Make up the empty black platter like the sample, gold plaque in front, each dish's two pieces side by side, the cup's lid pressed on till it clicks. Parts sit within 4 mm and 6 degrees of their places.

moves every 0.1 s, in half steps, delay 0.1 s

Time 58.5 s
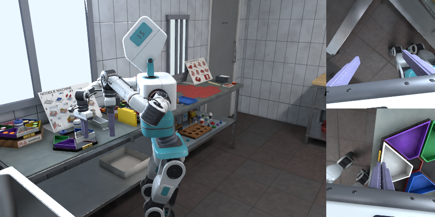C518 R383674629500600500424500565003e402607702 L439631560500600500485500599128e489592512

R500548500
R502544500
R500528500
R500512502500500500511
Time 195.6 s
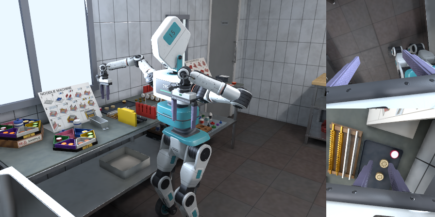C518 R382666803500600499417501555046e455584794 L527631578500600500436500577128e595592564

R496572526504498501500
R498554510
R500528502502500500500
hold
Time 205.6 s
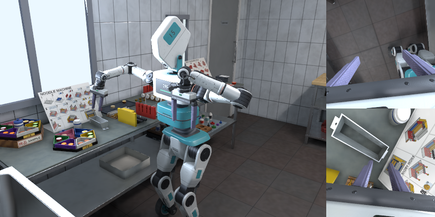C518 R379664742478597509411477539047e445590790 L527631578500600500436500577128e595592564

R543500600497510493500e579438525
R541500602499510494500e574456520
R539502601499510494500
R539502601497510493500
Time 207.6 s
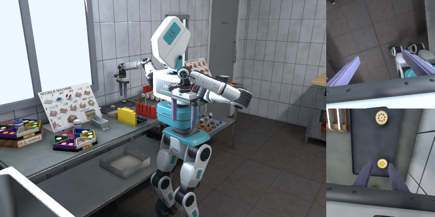C518 R414673849499600499428500570047e470592801 L527631578500600500436500577128e595593564

R500528510502502498500
hold
hold
hold
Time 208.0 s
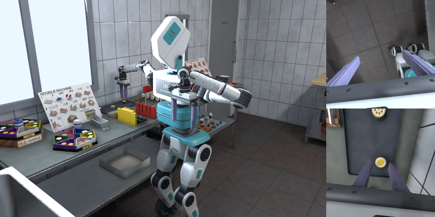C518 R414677850500600500429500570047e469594801 L527631578500600500436500577128e595592564

R502518500
R502536500
R500538500
R498528500
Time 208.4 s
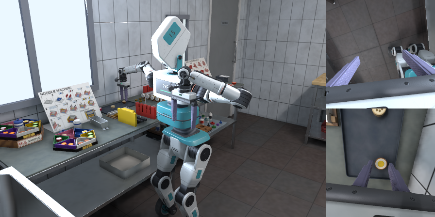C518 R414683850500600500429500570047e468597801 L527631578500600500436500577128e595592564

R498514500
hold
hold
R502500500500500500497
R502500500500500500496
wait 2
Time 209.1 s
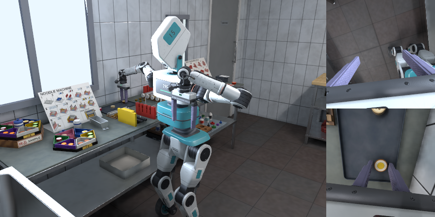C518 R414684850500600500429500570047e468597801 L527631578500600500436500577128e595592564

hold
R500500500500500500497
hold
R500500500500500500497
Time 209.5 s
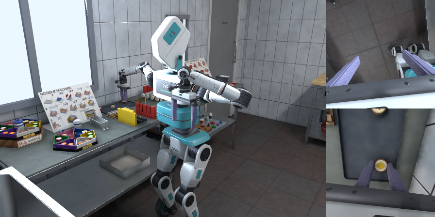C518 R414684850500600500429500570040e468597801 L527631578500600500436500577128e595592564

hold
hold
R500496500
R500478500
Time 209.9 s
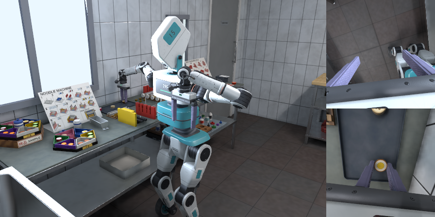C518 R414684850500600500429500570038e468597801 L527631578500600500436500577128e595592564

R500458500
R500450500
R500452500
R500470500
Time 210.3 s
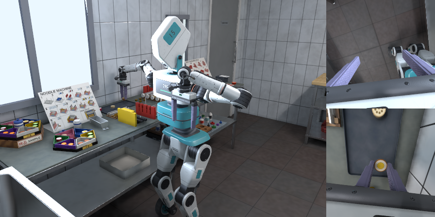C518 R414674850500600500429500570038e469592801 L527631578500600500436500577128e595592564

hold
hold
hold
hold
R497480493
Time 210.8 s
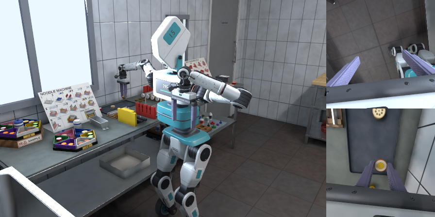C518 R414673850500600500429500570038e469592801 L527631578500600500436500577128e595592564

R495460483502502502500
R487452453502504502500e533462497
R477456426502504502500
R470468408504506503500
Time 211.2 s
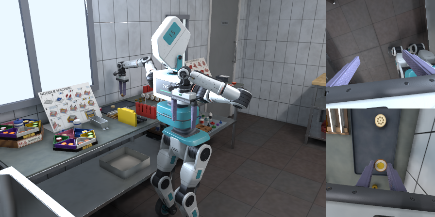C518 R411664841499600502431498572038e475584800 L527631578500600500436500577128e595592563

R469482402503506505500
R467492400503506505500
R467498400501506504500
R467500400501506504500e495482493
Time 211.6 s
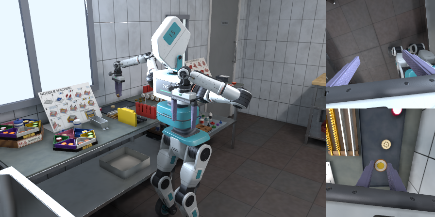C518 R405661819496600506434493575038e478575797 L527631578500600500436500577128e595592563

R467500400502506502500e489486492
R468500398504506503500e479486491
R468500398503506505500
R467500400501506504500
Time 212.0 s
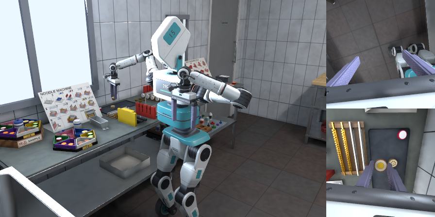C518 R398661796493599509438489578038e474572795 L527631578500600500436500577128e595592564

R467500402502508502500
R467500400504508503500
R469500400503506505500
R469500400503506505500
